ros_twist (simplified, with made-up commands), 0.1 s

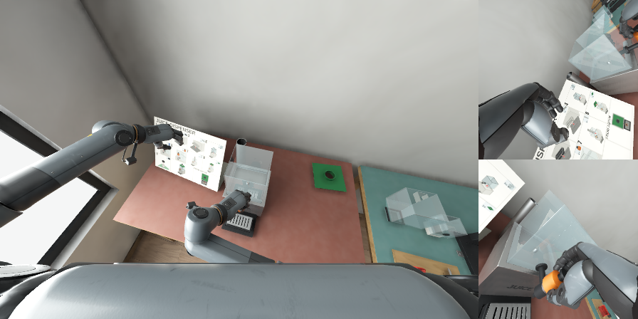R 349 -2 208, 11 -32 -94, 70 -64 30, 35, tips 16 19 124, 26 71 125, 6 70 125, -14 42 57. L 560 269 323, 33 -7 -94, -45 87 -22, 30, tips 16 -23 123, 26 -70 125, 6 -70 125, -13 -40 66. Base. Head 0 55. Camera 122 2 842, 57 0 -82, 0 -100 0

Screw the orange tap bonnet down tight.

right_twist: {linear: {x: 0.003, y: 0.004, z: 0.002}, angular: {x: -0.01, y: 0.00, z: 1.81}}
right_gripper: {position: 0.037}
right_thumb: {thumb_x: 0.001, thumb_y: -0.012, thumb_z: 0.003}
right_index: {index_x: 0.001, index_y: 0.018, index_z: 0.003}
right_middle: {middle_x: 0.000, middle_y: 0.016, middle_z: 0.004}
right_ring: {ring_x: 0.000, ring_y: 0.000, ring_z: 0.000}
left_twist: {linear: {x: 0.000, y: 0.000, z: 0.000}, angular: {x: 0.00, y: 0.00, z: 0.00}}
left_gripper: {position: 0.031}
left_thumb: {thumb_x: 0.000, thumb_y: 0.000, thumb_z: 0.000}
left_index: {index_x: 0.000, index_y: 0.000, index_z: 0.000}
left_middle: {middle_x: 0.000, middle_y: 0.000, middle_z: 0.000}
left_ring: {ring_x: 0.000, ring_y: 0.000, ring_z: 0.000}
cmd_vel: {linear: {x: 0.000, y: 0.000}, angular: {z: 0.00}}
head: {pan: 0.00, tilt: 0.00}
